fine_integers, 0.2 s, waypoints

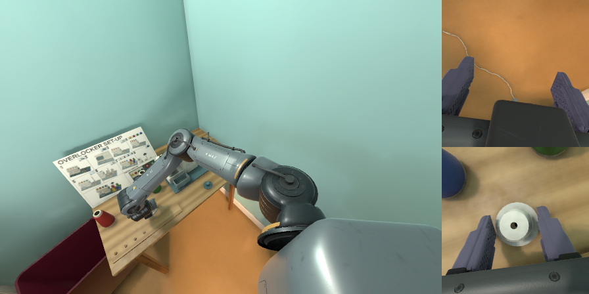R 565 -393 37, 30 -40 -87, -80 -60 0, 50. L 463 -7 9, 0 0 -100, 0 -100 0, 94. Base. Head -86 44. Camera 166 -82 803, 5 -72 -69, -100 -7 0
56509,-39319,3729,25293,-12652,6753,5018,46330,-732,929,-31414,-1,-1,9400,0,0,0,-15012,7651

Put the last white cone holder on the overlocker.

56515,-39315,3753,25297,-12659,6755,1018,46323,-713,901,-31415,-1,1,9400,1,3,-6,-15010,7652
